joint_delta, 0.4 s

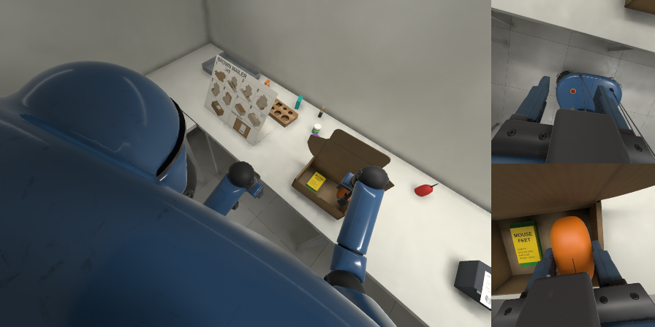R joints -18 17 93 -4 -95 14, 570 -74 119, 28 1 -96, 5 -100 0, 55. L joints -1 -27 142 0 -100 1, 312 213 139, 26 0 -97, 0 -100 0, 69. Torso joints 732. Base. Camera 80 44 841, 37 33 -87, 66 -75 0

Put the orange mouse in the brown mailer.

R466529460482505566497 L499499501500500501500 B500500500
